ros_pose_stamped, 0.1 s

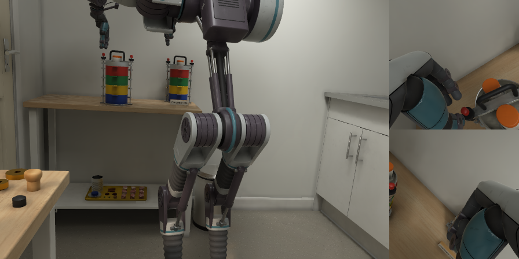R 617 32 1129, -1 -1 -100, 99 13 -1, 0, tips 29 53 100, 26 59 153, 8 54 93. L 709 366 1092, -2 1 -100, -99 16 2, 25, tips 22 -35 153, 33 -80 155, 9 -80 154. Base. Camera -1094 407 1023, 93 -30 -20, -29 -95 7
right_pose: {position: {x: 0.6170, y: 0.0316, z: 1.1286}, orientation: {x: -0.660, y: -0.751, z: 0.006, w: 0.001}}
right_gripper: {position: 0.0000}
right_thumb: {thumb_x: 0.0293, thumb_y: 0.0535, thumb_z: 0.1002}
right_index: {index_x: 0.0260, index_y: 0.0594, index_z: 0.1535}
right_middle: {middle_x: 0.0083, middle_y: 0.0544, middle_z: 0.0931}
left_pose: {position: {x: 0.7089, y: 0.3658, z: 1.0920}, orientation: {x: 0.650, y: -0.760, z: -0.010, w: 0.004}}
left_gripper: {position: 0.0249}
left_thumb: {thumb_x: 0.0216, thumb_y: -0.0347, thumb_z: 0.1534}
left_index: {index_x: 0.0332, index_y: -0.0799, index_z: 0.1546}
left_middle: {middle_x: 0.0093, middle_y: -0.0800, middle_z: 0.1544}
base: {forward: 0.0000, left: 0.0000, turn_left: 0.000}

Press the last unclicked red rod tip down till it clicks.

right_pose: {position: {x: 0.6171, y: 0.0316, z: 1.1285}, orientation: {x: -0.660, y: -0.751, z: 0.006, w: 0.001}}
right_thumb: {thumb_x: 0.0294, thumb_y: 0.0544, thumb_z: 0.1000}
right_index: {index_x: 0.0258, index_y: 0.0608, index_z: 0.1535}
right_middle: {middle_x: 0.0082, middle_y: 0.0543, middle_z: 0.0931}
left_pose: {position: {x: 0.7090, y: 0.3658, z: 1.0899}, orientation: {x: 0.650, y: -0.760, z: -0.010, w: 0.004}}
left_gripper: {position: 0.0246}
left_thumb: {thumb_x: 0.0215, thumb_y: -0.0355, thumb_z: 0.1533}
left_index: {index_x: 0.0332, index_y: -0.0800, index_z: 0.1544}
left_middle: {middle_x: 0.0088, middle_y: -0.0806, middle_z: 0.1544}
